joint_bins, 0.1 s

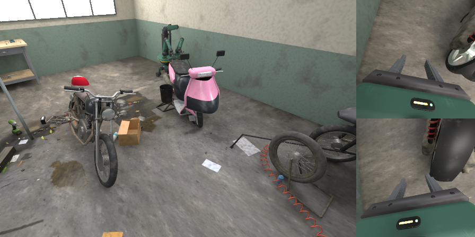R joints -15 8 -31 122 25 26 146, 510 -280 535, 47 0 -88, -1 -100 0, 61. L joints 7 26 53 107 123 -47 76, 508 -41 533, 47 0 -88, 0 -100 0, 61. Torso joints 129. Base. Camera 3476 -2893 1786, -61 56 -56, 67 74 1

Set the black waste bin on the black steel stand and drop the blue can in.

128 127 128 129 128 128 128 141 128 127 128 128 128 128 128 140 128 145 138 128
